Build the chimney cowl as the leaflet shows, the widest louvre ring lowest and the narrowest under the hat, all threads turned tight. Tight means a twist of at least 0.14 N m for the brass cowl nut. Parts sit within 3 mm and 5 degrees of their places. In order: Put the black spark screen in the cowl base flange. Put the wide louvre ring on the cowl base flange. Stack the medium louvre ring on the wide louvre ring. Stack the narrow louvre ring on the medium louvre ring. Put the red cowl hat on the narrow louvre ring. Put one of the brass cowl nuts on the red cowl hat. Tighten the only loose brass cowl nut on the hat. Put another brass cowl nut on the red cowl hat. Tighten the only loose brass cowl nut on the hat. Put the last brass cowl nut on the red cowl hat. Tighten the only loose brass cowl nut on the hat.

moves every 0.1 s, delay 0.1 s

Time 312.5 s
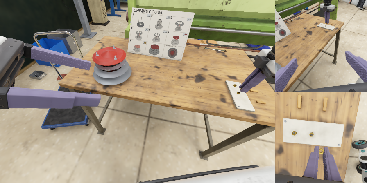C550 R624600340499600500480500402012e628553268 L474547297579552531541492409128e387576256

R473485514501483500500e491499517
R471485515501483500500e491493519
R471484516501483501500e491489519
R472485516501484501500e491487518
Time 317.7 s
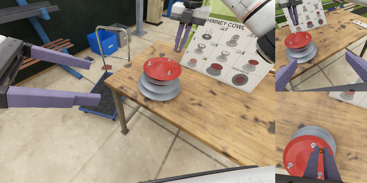C550 R542569373499600503589502455012e577527309 L474546297579552531541492409128e387576256

R455497496500483499500
R456499492499483500500
R459502489499484500500
R463503487499486500500
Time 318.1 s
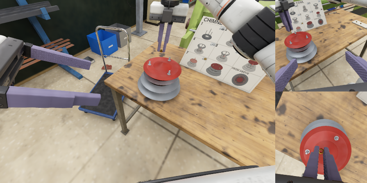C550 R522569369500600501598501480012e563526310 L474546297579552531541492409128e387576256

R473503488499489500500e487499501
R484502492499493500500e493497500
R493501496
R498500499500499501500
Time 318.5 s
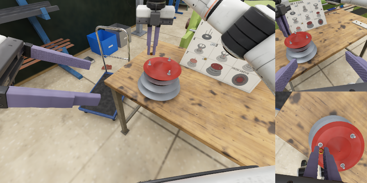C550 R514570366500600500600500491012e560526310 L474546297579552531541492409128e387576256

R500500500
hold
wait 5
R500502499500500499500
R500506499
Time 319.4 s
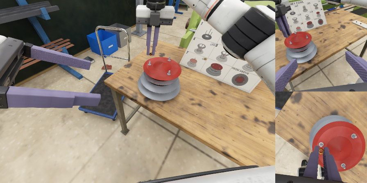C550 R514570366500600500600500492012e560526310 L474547297579552531541492409128e387576256

R499512500
R500516501499500500500
R501516500
R500513500
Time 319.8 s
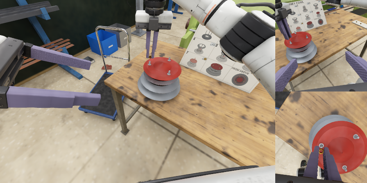C550 R514576366500600499600500492012e561529311 L474547297579552531541492409128e387576256

R500509500
R500506500
R500505501
R501506500
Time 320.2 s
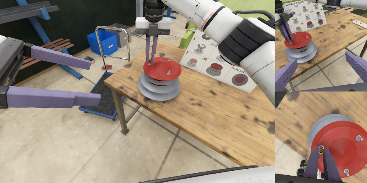C550 R514579366500600500600500492012e561531311 L474546297579552531541492409128e387576256

R501509500
R500509500
R500505499
R500503499
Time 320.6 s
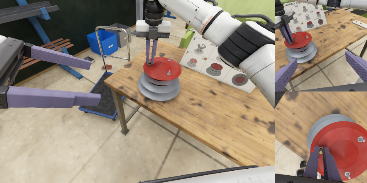C550 R514582366500600500600500492012e562533311 L474547297579552531541492409128e387576256

R500502499
hold
hold
R500502499500523500500
R500502499500546499500
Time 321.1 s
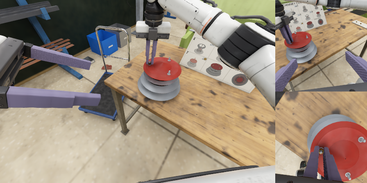C550 R514582366500600500599500487012e562533311 L474547297579552531541492409128e387576256

R500502499500554499500
R500502499500555500500e501501500
R500502499500556500500
R500502499500556500500
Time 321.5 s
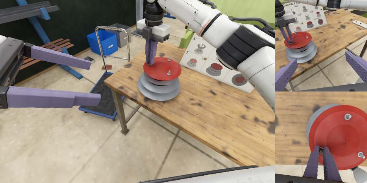C550 R514582366500600500559500419012e562534311 L474546297579552531541492409128e387576257

R500502499500555500500
R500502499500555500500
R500502499500555500500
R499502500500555500500e498501501
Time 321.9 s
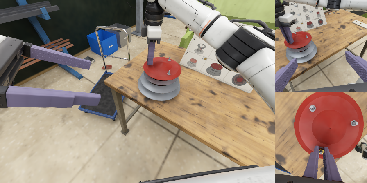C550 R514582366500600500479500402012e562536311 L474546297579552531541492409128e387576257

R499502500500555500500
R500502500500556500500
R500502500500556500500
R500502500500555500500e499502501
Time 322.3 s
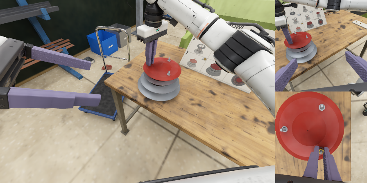C550 R514583365500600500413500451012e561537311 L474547297579552531541492409128e387576256

R500501500500555500500
R500501500500555500500
R500501500500555500500
R500501500500555499500
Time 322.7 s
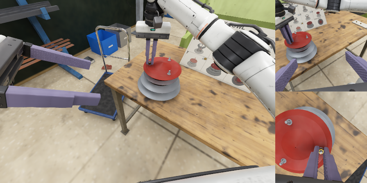C550 R514582365500600500405500531012e560538311 L474546297579552531541492409128e387575257

R500501500500555499500e497502500
R500501500500555500500
R500501500500555500500
R500501500500555499500e500497500
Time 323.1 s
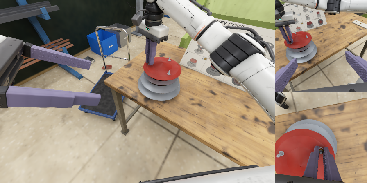C550 R514582365500600500460500592012e559539311 L474546297579552531541492409128e387576256

R501501500500555499500
R501501500500551500500
R501501500500531500500
R501501500500511500500
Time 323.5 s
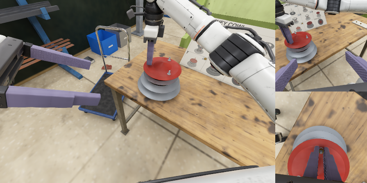C550 R514582366500600499535500594012e559539311 L474546297579552531541492409128e387575257

hold
hold
R501501499500499499510
R501501499500499499508
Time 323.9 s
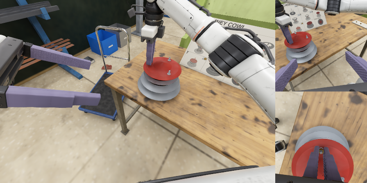C550 R514582366500600500539500592012e559539311 L474546297579552531541492409128e387575257

hold
hold
R500499501500496500500
R499499501500478501500e503495500
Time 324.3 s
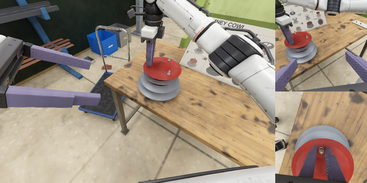C550 R514583365501600499538500592020e559539311 L474546297579552531541492409128e387575257

R499500500500458501500
R501500500500449500500
R500500500500447500500
R500500500500447500500
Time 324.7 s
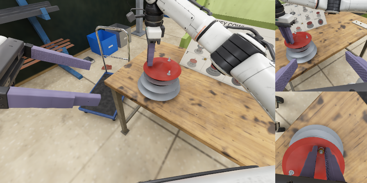C550 R514583366501600500476500597020e560538311 L474547297579552531541492409128e387576256

R500500500499447500500
R500500500499448500500e500494501
R499500500500448500500
R500499500500447501500
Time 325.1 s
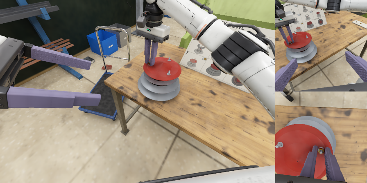C550 R514583366501600500414501551020e561536311 L474546297579552531541492409128e387576256

R500500500499447500500
R500500500499448500500
R500500500500448500500
R501500500500447500500e503496499
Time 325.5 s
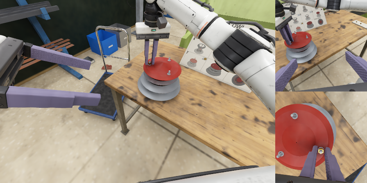C550 R514583366501600499404500473020e561536311 L474546297579552531541492409128e387576256

R500500500500447500500
R500500500500448500500
R500500500499448500500
R500500500499447500500
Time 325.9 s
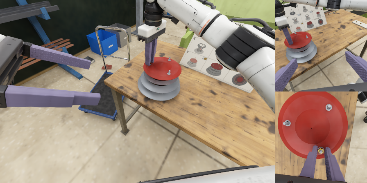C550 R514582365501600500453500412020e561534311 L474546297579552531541492409128e387575257

R500500500500447501500e502496501
R500500500500447501500
R500500500500448500500
R499500500500448500500
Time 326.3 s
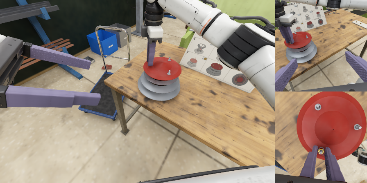C550 R514583365500600500532499405020e562533311 L474546297579552531541492409128e387575257

R500500500500447500500
R500500500500447500500e500496501
R500500500500447500500
R500500500499448501500
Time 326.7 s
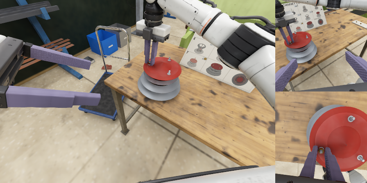C550 R514583365501600500590499457020e562533311 L474547297579552531541492409128e387576256

R500500500499452500500
R500499500500470500500
R500498500500489500500
hold
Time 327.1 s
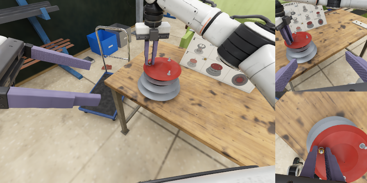C550 R514583365501600500599499512020e562533311 L474547297579552531541492409128e387576256

R500499500
hold
hold
R500500500500500500489
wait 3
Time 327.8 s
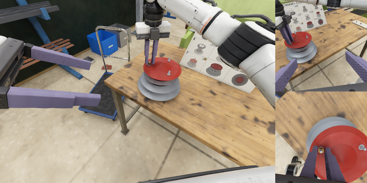C550 R514582365501600499599499513012e562532311 L474547297579552531541492409128e387576256

hold
hold
R500500500500504500497
R500500500500523500497
R500500500501542500497e502499500
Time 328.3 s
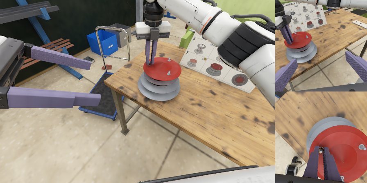C550 R514582365501600499600499506012e562533311 L474547297579552531541492409128e387576256

R500500500501551500505
R500500500500552500500
R500500500500552500500
R500500500500553499500
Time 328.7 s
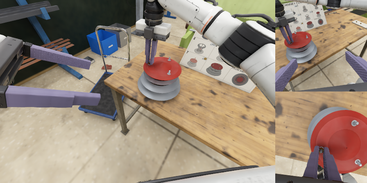C550 R514582365500600499576499435012e562533311 L474546297579552531541492409128e387575257

R500500500500553499500e498498500
R501500500501553499500
R501500500501552500500
R501500500500552500500
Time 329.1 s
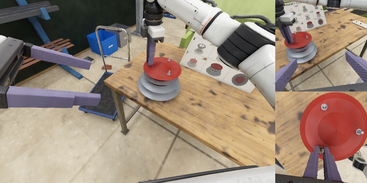C550 R514582365501600500506500400012e562534311 L474547297579552531541492409128e387576256

R501500500500553500500
R500500500500553499500
R501500500500553500500e500501500
R500500499500553500500
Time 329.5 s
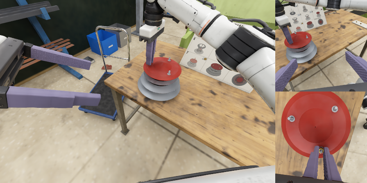C550 R514582366501600500432500427012e561535311 L474547297579552531541492409128e387576256

R500500499500552500500
R500500499500552499500
R500500499500553499500e499501500
R500500499500553500500
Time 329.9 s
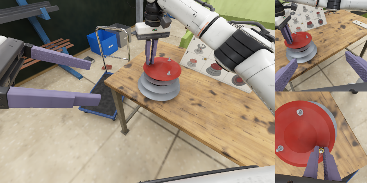C550 R514583366501600500400501499012e561536311 L474547297579552531541492409128e387576256

R500500499500552500500
R500500499500552500500
R500500499500552500500e500500501
R500500499500553499500
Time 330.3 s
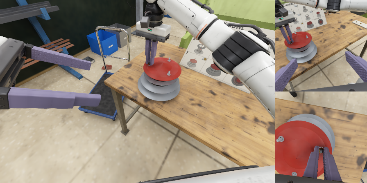C550 R514583366500600500430500571012e561537311 L474547297579552531541492409128e387576256

R500500499500553499500
R500500500500552500500
R500499500501552500500
R500499500501549500500
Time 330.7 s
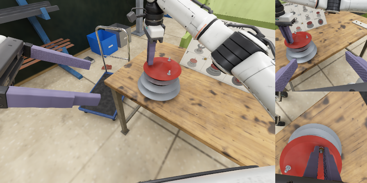C550 R514582366500600499502501600012e560538311 L474546297579552531541492409128e387576256

R500499500500531500500
hold
hold
hold
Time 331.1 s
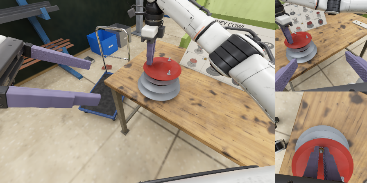C550 R514582365500600499539500592012e559539311 L474546297579552531541492409128e387576256

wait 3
R500498500
hold
hold
R500498500500500500510
R500498500500500500508
hold
hold
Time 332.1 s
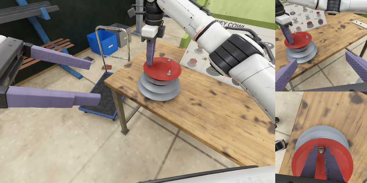C550 R514582366500600500538500592022e559539311 L474546297579552531541492409128e387576256

R500501499500488500500
R500501500500467500500e503497500
R500501500500452500500
R500500500500448500500
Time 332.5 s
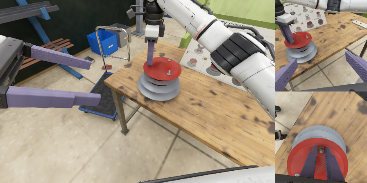C550 R514582366501600500496500600020e560538311 L474546297579552531541492409128e387576256

R500501500499448500500
R500500500499448500500e502494500
R499500500500447500500
R500500500500447500500
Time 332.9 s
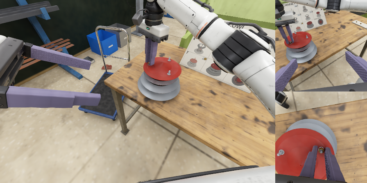C550 R514582366501600500425501567020e561536311 L474547297579552531541492409128e387576256

R500500500499447500500
R501500500499448500500
R500500500500448501500
R500500500500447501500e503495500
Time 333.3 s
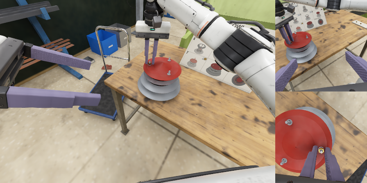C550 R514582366500600500400500492020e561536311 L474547297579552531541492409128e387576256

R500500500499447500500
R500500500500448500500
R500500500500448500500
R501500500500447500500
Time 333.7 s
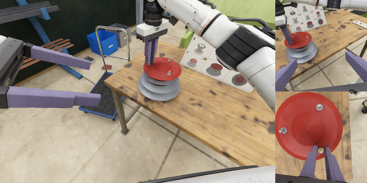C550 R514582365500600500436500423020e562534311 L474547297579552531541492409128e387576256

R500500500500447500500
R500500500500448500500
R500500500500448500500e502494500
R500500500499447500500
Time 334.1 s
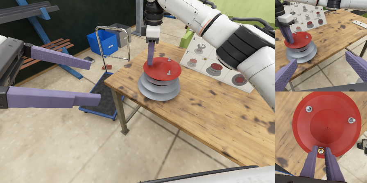C550 R514582365501600500512500401020e562533311 L474546297579552531541492409128e387576256

R500499500499447500500
R499500500500447501500
R500500500500448501500
R500500500500448500500
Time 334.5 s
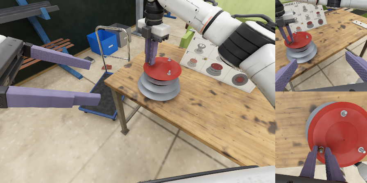C550 R514582365500600499580499440020e562532311 L474546297579552531541492409128e387576256

R500500500500447500500
R500500500500447500500
R500500501500460500500e500497500
R500501501500481500500
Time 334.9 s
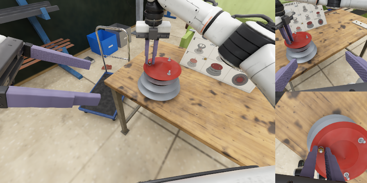C550 R514582366501600500600499508020e562532311 L474546297579552531541492409128e387576256

hold
hold
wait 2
R500501500
hold
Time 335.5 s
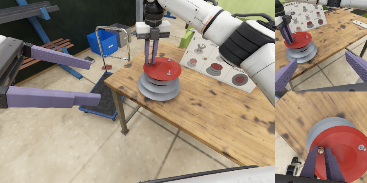C550 R514582366501600500599499513020e562532311 L474546297579552531541492409128e387576256

R500501500
hold
hold
hold
R500500500500500500489
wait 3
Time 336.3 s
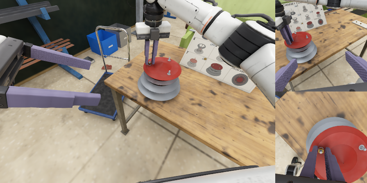C550 R514583366501600500599499513014e562532311 L474546297579552531541492409128e387576256

hold
hold
R501500500500512500497
R501500500500533500497
R500500500500547500497
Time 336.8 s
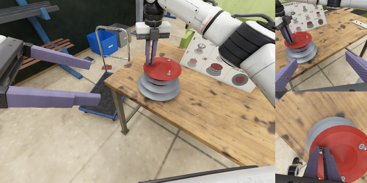C550 R514583366501600500600499498012e562533311 L474546297579552531541492409128e387576256

R500500500500552500505e500498500
R500500500500553500500
R500500500500553499500
R500500500500552499500
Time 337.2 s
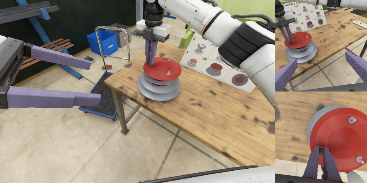C550 R514583366500600499569499428012e562533311 L474547297579552531541492409128e387576256

R500500500501552500500
R500500500501553500500
R500500500500553500500
R500500500500552499500e499500499
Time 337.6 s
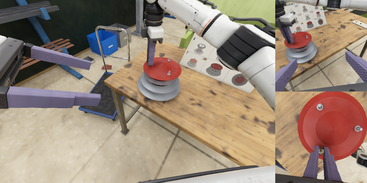C550 R514583366500600500495500400012e562535311 L474547297579552531541492409128e387576256

R500500500500552499500
R500500500500553500500
R500500500501553500500
R500499500501552499500e499499500
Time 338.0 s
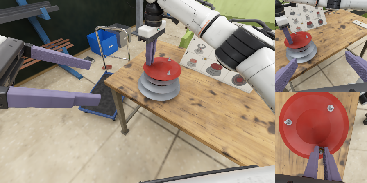C550 R514583365500600500425500434012e561536311 L474547297579552531541492409128e387576256

R500499500500552500500
R500499500500553500500
R500499500500553500500
R500499500501552499500
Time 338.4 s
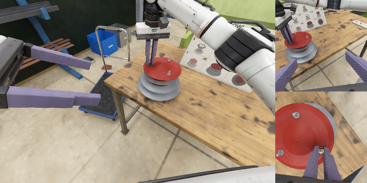C550 R514583365500600499400500508012e561536311 L474546297579552531541492409128e387576256

R501499500501552499500e500500501
R501499500500553500500
R501499500500553500500
R501499500500552500500
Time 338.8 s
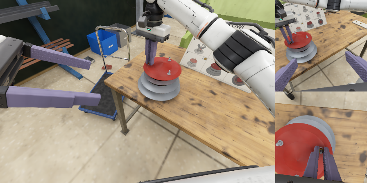C550 R514583365500600499437501578012e560537311 L474546297579552531541492409128e387576256

R501499500501552499500
R501499500501553499500e500501500
R501499500500553499500
R501499500500541500500
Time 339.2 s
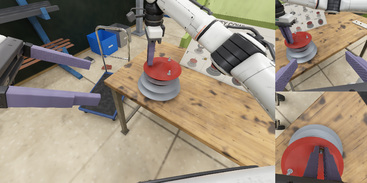C550 R514583365500600500512500599012e560538311 L474546297579552531541492409128e387576256

R501499500500519500500
hold
hold
R501499500500500500510
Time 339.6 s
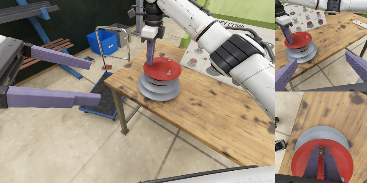C550 R514583366500600499538500592012e560539311 L474546297579552531541492409128e387576256

R501499500500500500508
hold
hold
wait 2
R499500500500496500500
